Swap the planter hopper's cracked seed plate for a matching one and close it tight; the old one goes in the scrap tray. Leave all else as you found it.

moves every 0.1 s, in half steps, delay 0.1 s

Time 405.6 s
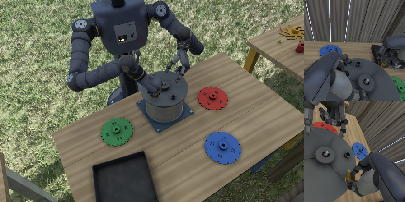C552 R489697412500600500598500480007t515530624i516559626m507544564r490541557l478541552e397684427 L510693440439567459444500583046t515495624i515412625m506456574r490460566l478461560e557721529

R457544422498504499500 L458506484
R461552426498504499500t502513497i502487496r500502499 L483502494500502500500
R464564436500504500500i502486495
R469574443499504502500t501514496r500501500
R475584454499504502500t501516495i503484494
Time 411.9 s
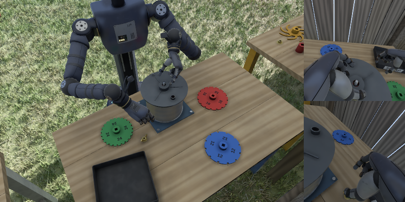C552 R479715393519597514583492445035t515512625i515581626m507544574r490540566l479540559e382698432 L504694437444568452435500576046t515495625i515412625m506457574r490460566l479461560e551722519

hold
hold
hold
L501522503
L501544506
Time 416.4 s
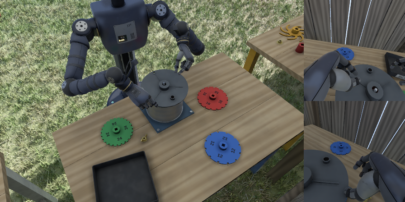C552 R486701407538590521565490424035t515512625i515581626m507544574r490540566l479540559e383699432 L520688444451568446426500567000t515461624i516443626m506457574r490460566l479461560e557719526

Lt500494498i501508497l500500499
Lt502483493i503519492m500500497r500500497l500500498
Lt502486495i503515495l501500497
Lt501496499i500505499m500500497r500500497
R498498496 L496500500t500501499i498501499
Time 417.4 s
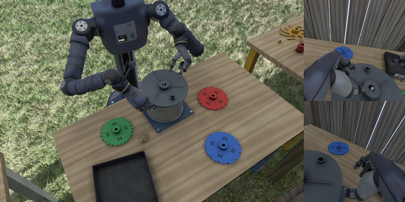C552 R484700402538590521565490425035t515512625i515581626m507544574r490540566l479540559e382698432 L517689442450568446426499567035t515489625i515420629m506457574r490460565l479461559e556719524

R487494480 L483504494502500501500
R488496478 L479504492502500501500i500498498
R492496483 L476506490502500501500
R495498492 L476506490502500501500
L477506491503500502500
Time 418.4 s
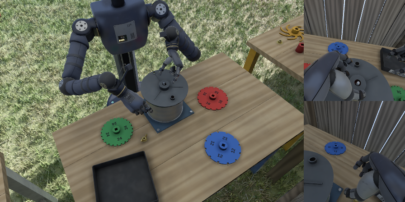C552 R481699397538590521565490424035t515512625i515581626m507544574r490540566l479540559e380697432 L506692437449569449426495567046t515495624i515411625m506457574r490460566l479461560e550720514

L489502495
L489502495
L490502496
hold
hold
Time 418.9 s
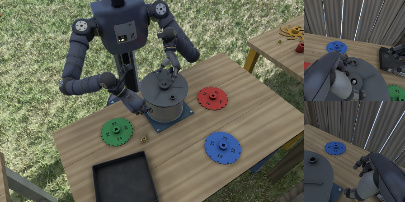C552 R481699397538590521565490425035t515512625i515581626m507544574r490540566l479540559e380697432 L503693436449569449426494567046t515495624i515411625m506457574r490460566l479461560e548721512

hold
L500524500
L502546501
L501548503
L501538503
L500522500
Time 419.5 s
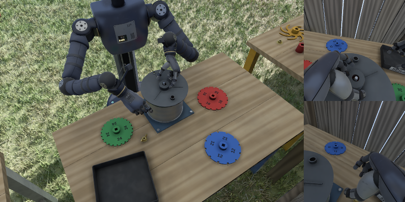C552 R481699397538590521565490425035t515512625i515581626m507544574r490540566l479540559e380697432 L503700436449569449426494567046t515495624i515411625m506457574r490460566l479461560e547725518

L498508499
hold
hold
Lt500496500i500505500
Lt500495500i500506500
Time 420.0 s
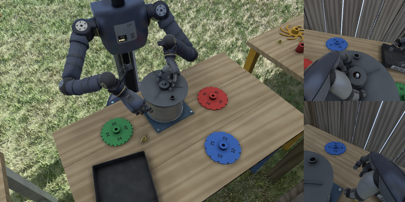C552 R481699397538590521565490425035t515512625i515581626m507544574r490540566l479540559e380697432 L503703436449569449426494567046t515495624i515412625m506457574r490460566l479461560e547726521

Li500506500
Lt500496500i500505500
Lt500496500i500506500
Lt500496500i500505500
Lt500497500i500499500
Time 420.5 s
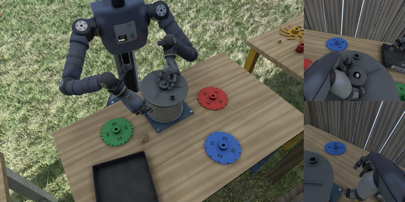C552 R481699397538590521565490425035t515512625i515581626m507544574r490540566l479540559e380697432 L503703436449569449426494567035t515488624i515420625m506457574r490460566l479461560e547726520

Lt500496500i500499500
hold
Lt501500500
Lt501489499i501513499m500500499r500500499l500500499
Lt502477496i502525496m500500497r500500497l500500497
Lt503468492i504533492
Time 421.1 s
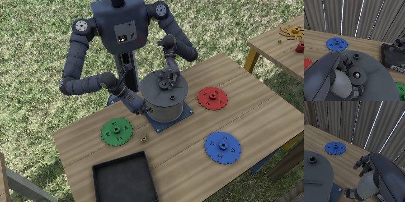C552 R481699397538590521565490425035t515512625i515581626m507544574r490540566l479540559e380697432 L503703436449569449426494567032t515485624i515420625m506457574r490460566l479461560e547726520

L499496502m500500497r500500497l501500497
L499492502497500498500t503466491i504533491m500500497r500500497
L499488502495500497500m500500497r500500497l501499498
L501486503493500496500m500500497r500500497l500500498
L500486504493500496500
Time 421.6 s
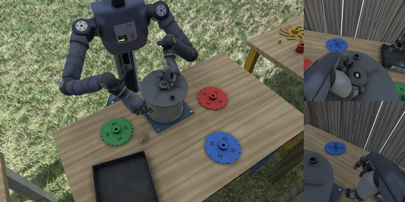C552 R481699397538590521565490424035t515512625i515581626m507544574r490540566l479540559e380697432 L503703436449569449426496567029t514484624i517422626m506456569r490460561l479460555e547726520

L500486504495500497500t505466490m500500497r500499497l500500498
hold
Lm500500497l500499498
L499496502497500501500
Li502534490m500499498r499499499
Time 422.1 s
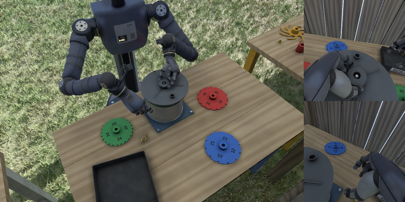C552 R481699397538590521565490424035t515512625i515581626m507544574r490540566l479540559e380697432 L503701437451569446426499567029t513483624i517421626m506456565r490459558l479460553e547726520

hold
L501494503t506467490m500499499l500499499
L501490503t507467490r500499499
L499486502e507490493
L499482502499500502500
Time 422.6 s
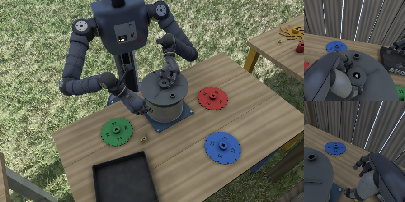C552 R481699397538590521565490425035t515512625i515581626m507544574r490540566l479540559e380697432 L503701437451568446426500567030t514483624i515422625m506455563r490458557l478458551e547726520

L502476504
L501472506498500503500
L500472504
L498472503498500503500
L501472503498500503500
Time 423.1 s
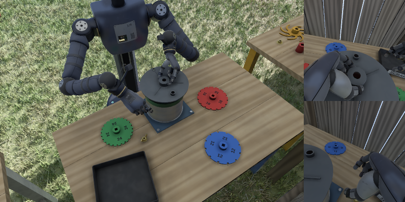C552 R481699397538590521565490425035t515512625i515581626m507544574r490540566l479540559e380697432 L503695437449567445426499567030t515483624i515422625m506455563r490458556l478458551e548724517

L501472503498500503500
L501474503
L500484504499500502500
hold
hold
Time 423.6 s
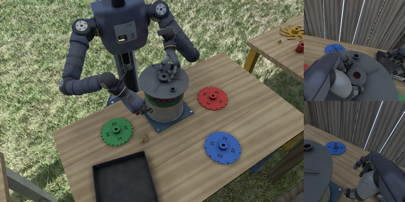C552 R481699397538590521565490424035t515512625i515581626m507544574r490540566l479540559e380697432 L503690437448564444426498567030t515483624i515422625m506455563r490458556l478458551e548722514

hold
L528496512500498500500
R501498506501502498500 L558496524500494500500
R515488533504512493500 L582496534501492498500
R530480561509524489500 L595496540501492498500
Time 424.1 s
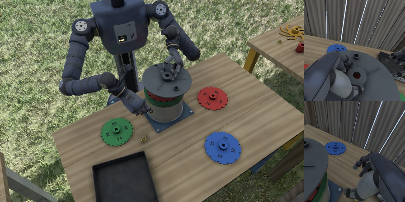C552 R481699397539590522564490424035t515512625i515581626m507544574r490540566l479540559e380697432 L509690439449564443425498566030t515483624i515422625m506455563r490458556l478458551e551722519

R536480574510530487500 L599494542499492497500e544492588
R536482574511530486500 L599496542499492497500e536490590
R535486573513530487500 L597496541501492498500e526492587
R535490573513530487500 L597496541501492498500e517492579
R535494573511530486500 L598496539499490497500e510494572
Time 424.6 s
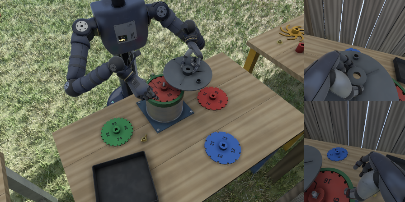C552 R491694416554582518541492409035t515512625i515581626m507544574r490540566l479540559e386702433 L536690450454566440420498560030t515483624i515422625m506455563r490458556l478458551e560720542

R536498571511530486500 L598496539499490497500
R534506570511528486500 L597494541499490497500
R529510563510524487500 L592494538499492497500
R516506538507514493500 L571496530501494498500
R504502512 L550496522500494500500
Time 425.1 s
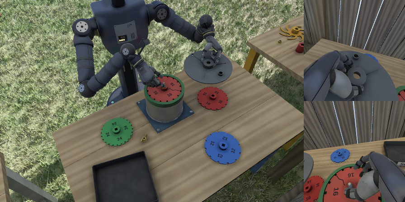C552 R501694435568572509514499401035t515512625i515581626m507544574r490540566l479540559e402710437 L563690461460567437415500553030t515483624i515422625m506455563r490458556l478458551e561719559

L523494512
R497498498500500500500
R497498501 L497494501
hold
hold
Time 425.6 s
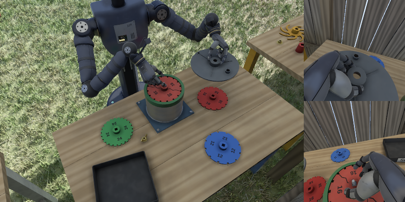C552 R501694436569572508512500401035t515512625i515581626m507544574r490540566l479540559e404710438 L570690464462567436414500551030t515483624i515422625m506455563r490458556l478458551e560719561

hold
hold
R496498502 L496492502
hold
hold
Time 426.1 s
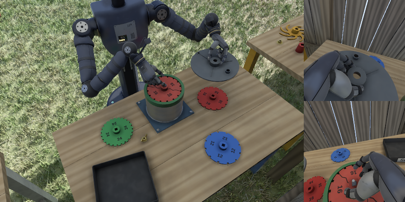C552 R501694436569572509512500401035t515512625i515581626m507544574r490540566l479540559e403710438 L570690464462567436414500551030t515483624i515422625m506455563r490458556l478458551e560719561

hold
R497518501 L520510494500492500500
R497536501 L542526486501484498500
R500542500e480518509 L559538477500476500500
R500538500 L572544471498470499500
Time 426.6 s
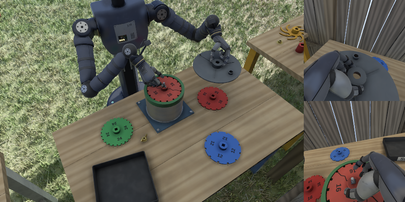C552 R501699436569572509512500401035t515512625i515581626m507544574r490540566l479540559e402713439 L575693462466567434411500546030t515483624i515422625m506455563r490458556l478458551e560720560

R497534501 L576548469499470497500
R497526501 L574548471501470498500
R497514501 L573548470500468500500
L573548470498468499500
L574548471499470497500
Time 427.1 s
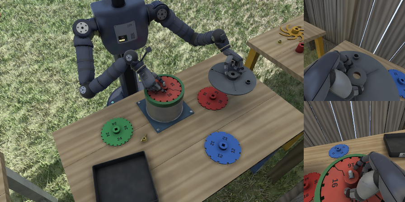C552 R501707436569572509512500401035t515512625i515581626m507544574r490540566l479540559e398716442 L596708453485568428402500519030t515483624i515422625m506455563r490458556l478458551e557724554

L576546469499470497500
L574546468498468499500
L574546468498468499500
L574546468499468497500
L573546470499468497500
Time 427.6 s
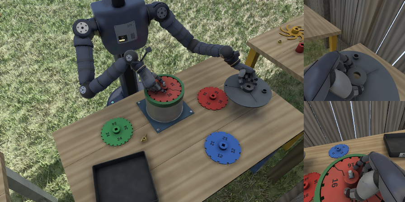C552 R501707436569572508512500401035t515512625i515581626m507544574r490540566l479540559e398716442 L619724444507567427400500491030t515483624i515422625m506455563r490458556l478458551e554727541

L567552471501468498500
L556556474501468498500
L532560482499476497500
L510558495498486499500e487502480
L499542502498492499500e491504495
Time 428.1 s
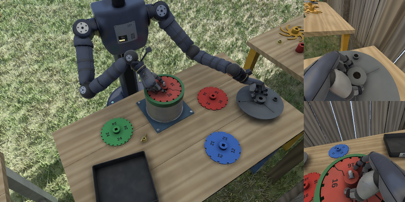C552 R501707436569572508512500401035t515512625i515581626m507544574r490540566l479540559e398716441 L636741437527568432407501464030t515483624i515422625m506455563r490458556l478458551e550725523

L498524503
R496500502 L497508501
hold
hold
hold
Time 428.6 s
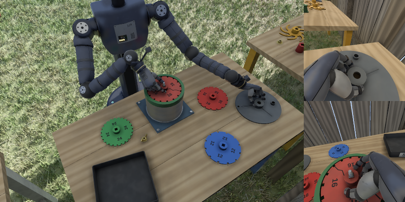C552 R501707436569572509512500401035t515512625i515581626m507544574r490540566l479540559e398716442 L636749437530568432408501461030t515483624i515422625m506455563r490458556l478458551e548726522

Rt500505500i500495500 L497496501t502483497i501517497
Lt500499500i500500501
Rt500505500i500495500 L499494502t500502500i500499500
Rt500504500i500493500 Lt501503500i501498500
Rt500504500 L499500502t501503500i501497500
Rt500504500i500498499 L500498500t500509500i500493500m500501503r500501502l500501501
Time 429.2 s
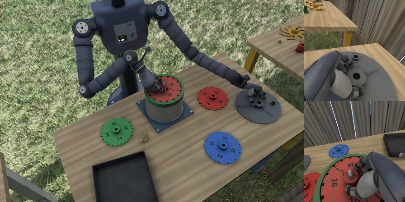C552 R501707436569572508512500401025t515518625i515574626m507544574r490540566l479540559e398716442 L636748437530567432408501461034t515486624i515419626m506455563r490458556l478458551e549726522

Rt500504500 L500478500t500509500i500493500m500501507r500503503l501503503
Rt499500500i500497500 L496456502500502500500t500506500i500497500m500502507r500501506l501502505
Rt500508498i501488498m500500499r500500499 L487446506500514500500t500501500m500500506r500501504l500501503
Rt501517496i502480495m500500497r500500497l500500497 L472450511502526501500m500500505r500500503l500500502
Rt501520495i502478494 L445470517502532501500r500500502l500500502
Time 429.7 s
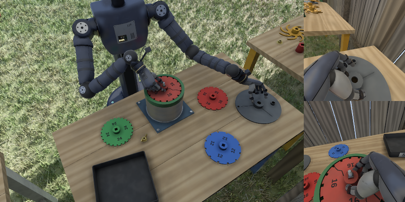C552 R501707436569572508512500401021t515521624i515571626m507544573r490540565l479540559e398716442 L634739437525567430405501468045t515494624i516413626m506457571r490460562l478461555e550725524

Rt502520495m500500497r500500497 L420492523500534500500r500500502e499526582
Ri503479494m500500497r500500497l501501498 L410502527499534502500r500500502l501500502e496524587
Rt503522494i504476493m500500497r500500497l501501498 L408504528499534502500m500500501r500500502e493516583
R499494502t502522494m500500497r500500497l500501498 L409504526500536500500r500500502l500500502
R499486502m500500497r500500497l500500498 L409504526500536500500
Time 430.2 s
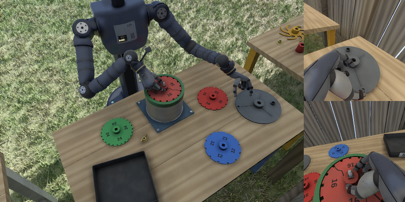C552 R501707436569572509512500401020t515522624i515571625m507544568r490540560l479541555e398716442 L610737444502568427400501499044t515494624i516413626m506457574r490460565l479461558e550731545

R502476501m500500497l500500498 L409506526499536502500l500500501
R501468503 L409504526499536502500
R499456502m500500497r500501498l500501498 L410504527499534502500
R498442499 L414504525499532502500e504482561
R495432490500504500500 L431504521500526500500e507482546
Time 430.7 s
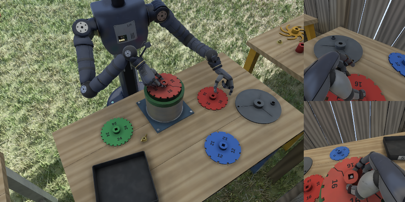C552 R501698436569572509512500401020t514522624i516571625m507544564r491540557l479541552e401713440 L584738450477568430405501531044t515494624i516413626m506457574r490460566l478461559e548730564

R488432474500510500500t504522494m500501499r499502499 L449502513500520500500
R474456444500514500500e489466479 L475502506
R461486415500514500500 L493500500
R455504402500514500500
R453512401500514500500
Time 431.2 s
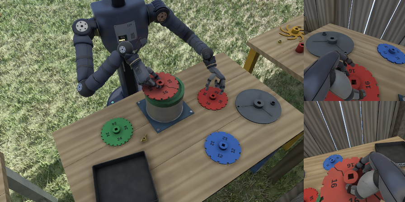C552 R495687421570572501502500400021t515522624i516570625m507545562r490542556l478542551e400705434 L575739453469568433409501542044t515494624i516413626m506457574r490460566l478461559e548728572

R456518404500514500500
R456522407500514500500 L502500501500502500500
R458528408498516499500e457502504
R458532408498516499500
R457538410500514500500
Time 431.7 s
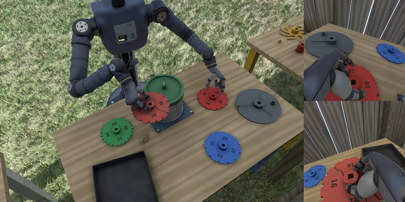C552 R483694394569572492488500401021t515522624i516570625m507545562r490542556l478542551e388706435 L575739453469568433410501543044t515494624i516413626m506457574r490460566l478461559e549727572

R459542411500514500500
R461546415498514499500
R461550415498516499500
R461552415499516502500
R462552418499514502500
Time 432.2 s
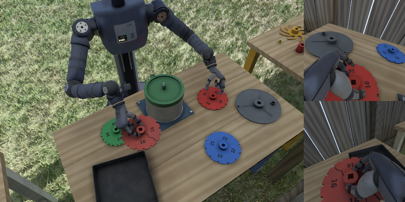C552 R472707368567572483475500403021t515522624i516570625m507545562r490542556l478542551e382708437 L575739453469568433410501543044t515494624i516413626m506457574r490460566l478461559e549727572

R463552419500514500500e501498498
R463552419500514500500
R463552416498514499500
R464550417498516499500
R464550417500516500500
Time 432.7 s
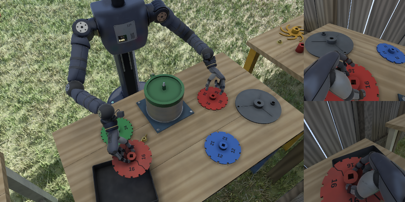C552 R461722344565572474462500407021t515522624i516570625m507545562r490542556l478542551e383708437 L575739453469568433410501543044t515494624i516413626m506457574r490460566l478461559e549727572

R467548421500514500500
R473538437498512499500
R481526455497508501500
R491510476
R499500494500502500500
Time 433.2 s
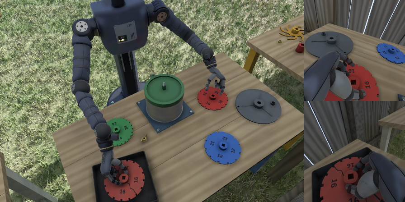C552 R453734327561572468453500412021t515522624i516570625m507545562r490542556l478542551e393704434 L575739453469568433410501543044t515494624i516413626m506457574r490460566l478461559e549727572

hold
hold
R500498500
hold
L502500501
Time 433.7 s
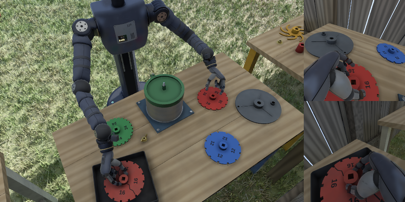C552 R453734326561572467453500412021t515522624i516570625m507545562r490542556l478542551e394704434 L575739453469568433410501543044t515494624i516413626m506457574r490460566l478461559e549727572

hold
hold
hold
R491518499498502499500 L501524503t500495500i499503500
R485542498 L501548503
R488556500 L500550500
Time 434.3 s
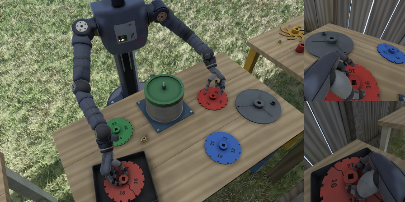C552 R453735326561572467452500412021t516522624i516570625m507545562r490542556l478542551e394704434 L575741453469568433410500543043t515493624i515413626m506457574r490460566l478461559e548728572

R496554500 L500540500i500503500
R499544502 L500522500t500496500i501503500m500500499
R501528503 Lt500499500i500500499m500499500
R499514502 L499500502t500495500i500504500
Lt500501500i500500499
